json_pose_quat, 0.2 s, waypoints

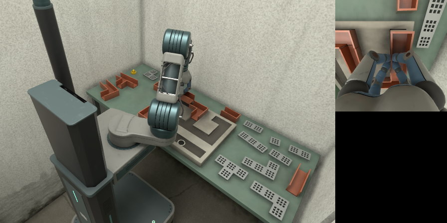R 496 21 93, 3 1 -100, 68 -74 1, 4, tips 0 -10 156, 12 0 156, 0 12 156, -11 0 156. Base. Camera -384 -527 857, 61 43 -66, 62 -78 6
{"arm": {"position": [0.496, 0.021, 0.093], "rotation": [0.002, 0.932, 0.363, 0.013], "gripper": 0.004, "thumb": [0.000, -0.010, 0.156], "index": [0.012, 0.000, 0.156], "middle": [0.000, 0.012, 0.156], "ring": [-0.011, 0.000, 0.156]}, "base": [0.000, 0.000, 0.000]}

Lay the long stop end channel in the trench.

{"arm": {"position": [0.496, 0.021, 0.081], "rotation": [0.002, 0.932, 0.363, 0.014], "gripper": 0.000, "thumb": [0.000, 0.016, 0.138], "index": [-0.027, 0.000, 0.124], "middle": [0.001, -0.026, 0.125], "ring": [0.026, 0.000, 0.123]}}
